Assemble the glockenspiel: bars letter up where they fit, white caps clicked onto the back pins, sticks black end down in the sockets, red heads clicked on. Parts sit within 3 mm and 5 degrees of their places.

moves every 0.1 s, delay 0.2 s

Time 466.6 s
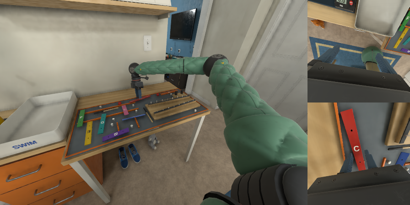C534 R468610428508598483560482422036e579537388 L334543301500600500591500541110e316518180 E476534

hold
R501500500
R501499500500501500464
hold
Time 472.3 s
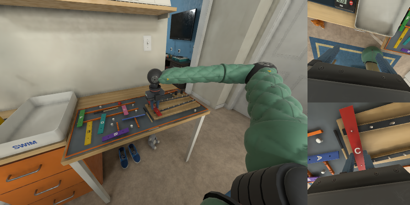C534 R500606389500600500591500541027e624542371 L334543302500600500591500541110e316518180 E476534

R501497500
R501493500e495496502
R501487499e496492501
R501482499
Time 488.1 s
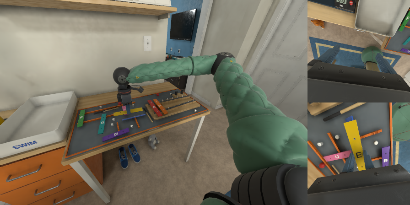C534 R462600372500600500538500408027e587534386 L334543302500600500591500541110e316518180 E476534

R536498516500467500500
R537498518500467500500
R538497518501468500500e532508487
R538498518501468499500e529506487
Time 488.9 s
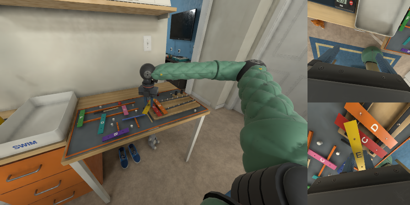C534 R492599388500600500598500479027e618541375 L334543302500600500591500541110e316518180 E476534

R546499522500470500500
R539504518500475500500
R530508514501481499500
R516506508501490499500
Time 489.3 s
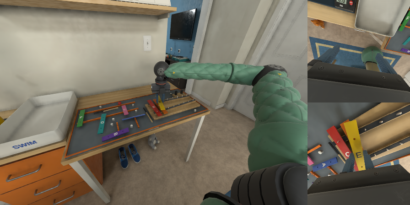C534 R510599397499600500597501524027e633544365 L334543302500600500591500541110e315518180 E476534

R506501502
hold
R500499499500500500500
hold
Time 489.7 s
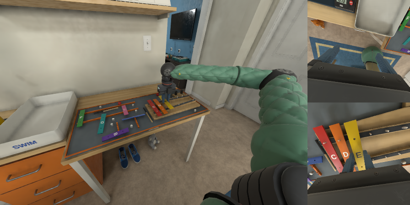C534 R518601401500600500591500541027e638547361 L334543302500600500591500541110e315518180 E476534

R500500499
R500501499
R500503500
R501504500
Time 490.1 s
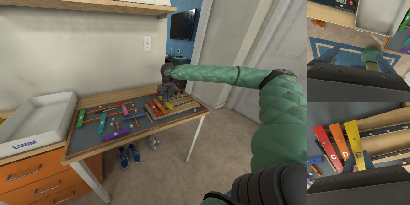C534 R518602401500600500591500541027e638547361 L334543302500600500591500541110e315518180 E476534

R501504499
R501504499
R501505499
R501505499
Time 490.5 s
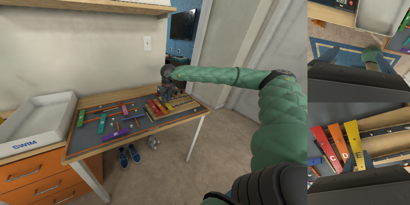C534 R518604401500600500591500541027e638548361 L334543302500600500591500541110e315518180 E476534

R501505499e496499503
R501504499
hold
R501500499
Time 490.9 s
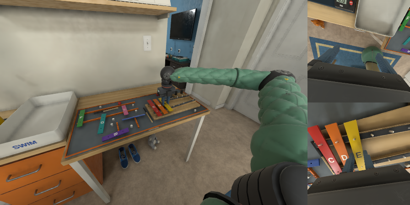C534 R518607401500600500591500541027e638548361 L334543302500600500591500541110e315518180 E476534

hold
hold
R501500499500500500510
R501500499500500500506
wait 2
R500495500
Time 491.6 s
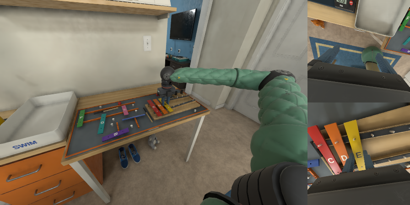C534 R518607401500600500591500541029e638548361 L334543302500600500591500541110e315518180 E476534

R500487500
R493482498
R479482494
R462486491
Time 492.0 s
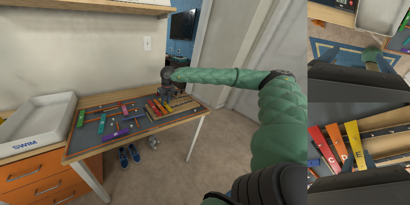C534 R518605401500600500591500541033e638548361 L334543302500600500591500541110e315518180 E476534

R447492489e455490531
R439497487500500500505e447488533
R436499485e441491533
R438499486e440495530
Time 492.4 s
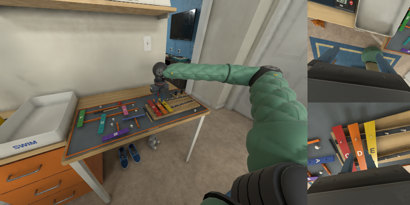C534 R504600398500600500591500541033e626544370 L334543302500600500591500541110e315518180 E476534

R437499486e439495527
R437500485e437495524
R438500486
R437499486
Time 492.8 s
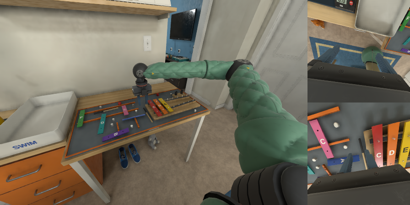C534 R476600392500600500591500541038e602540382 L334543302500600500591500541110e316518180 E476534

R436500485e432500515
R437499486e433499511
R437499486e433501508
R436499486e430501504
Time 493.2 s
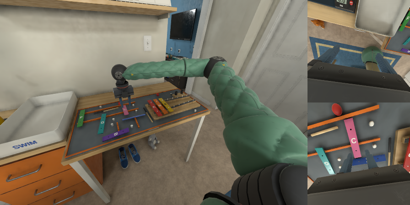C534 R450601386501600500591499541038e576539389 L334543302500600500591500541110e316518180 E476534

R436499486e432503501
R437499486e433505498
R438499486e433502494
R439501487
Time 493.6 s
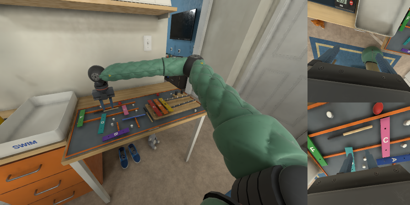C534 R423601380501600500591499541038e548538391 L334543301500600500591500541110e316518180 E476534

R440501487
R447503488
R461507491
R477507495
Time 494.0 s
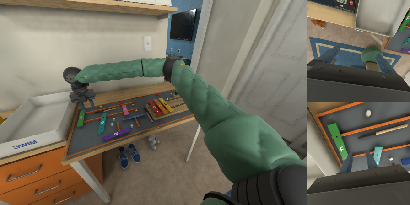C534 R396601374501600500591499541038e522538387 L335543302500600500591500541110e317518180 E476534

R492503499
hold
hold
hold
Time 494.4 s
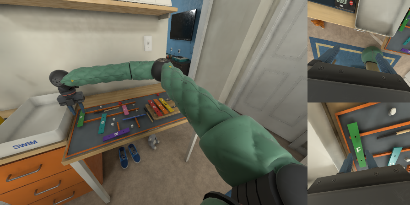C534 R385604372500600500591500541038e511540384 L335543302500600500591500541110e317517180 E476534

R501507499
R501515499
R501518499
R501513499
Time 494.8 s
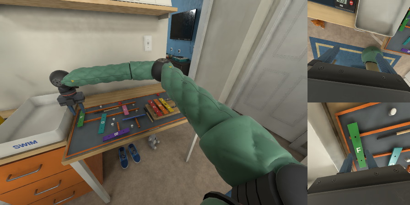C534 R385605372500600500591500541038e511541384 L335543302500600500591500541110e317518180 E476534

R501509499
R501506500
hold
hold
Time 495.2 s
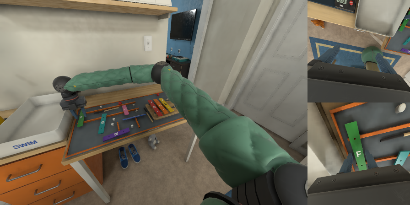C534 R385612372500600500591500541038e510545384 L335543302500600500591500541110e317518180 E476534

R501498499500500501462
hold
hold
hold
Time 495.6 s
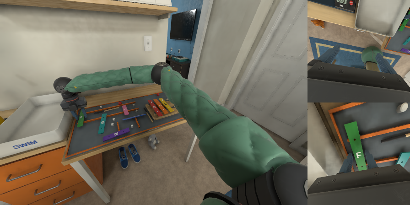C534 R385613372500600500591500541038e511545385 L335543302500600500591500541110e317518180 E476534

hold
hold
R501491500
R503483500
R512476502
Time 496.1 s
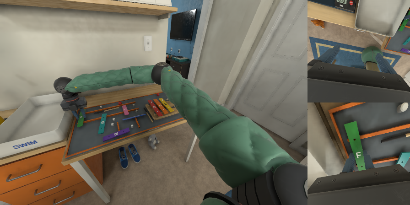C534 R385613372499600500591500541027e511545385 L335543302500600500591500541110e317518180 E476534

R525473505e517487504
R542477510e534488508
R556485512
R564492514
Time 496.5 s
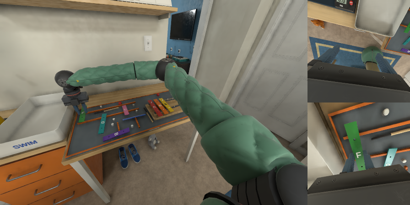C534 R391604373499600500591501541027e516541386 L335543302500600500591500541110e317518180 E476534

R566496514
R564498514
R566498515e559502503
R565498514e558502500
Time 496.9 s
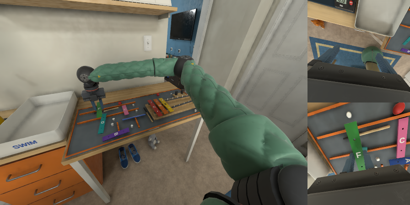C534 R417601379499600500591501541027e540538390 L335543302500600500591500541110e316518180 E476534

R565497514e558503497
R566497515e559504494
R567497515e558505491
R565497514e558504488
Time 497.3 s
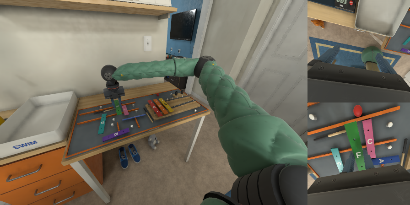C534 R443601385499600500591501541027e567538390 L335543302500600500591500541110e316518180 E476534

R565498514
R564497514
R565498514
R564498514e554506477
